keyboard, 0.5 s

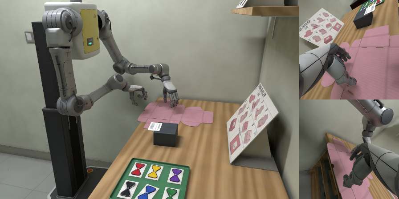R -60 545 1431, 30 95 7, 80 -30 52, 36, tips 13 14 127, 16 86 127, 7 47 80, -11 43 71. L 121 566 1456, 0 100 0, -50 0 87, 71, tips 11 -7 134, 25 -94 135, 6 -94 135, -11 -94 131. Base. Camera 1430, 0 35 94, 100 1 0

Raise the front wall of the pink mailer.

R> d1 f27 w13 k2 e1 j4 x8 thumb 2 4 -3 index 0 -5 -3 L> x1 thumb -1 0 0 index 0 -1 0 middle 0 -1 0
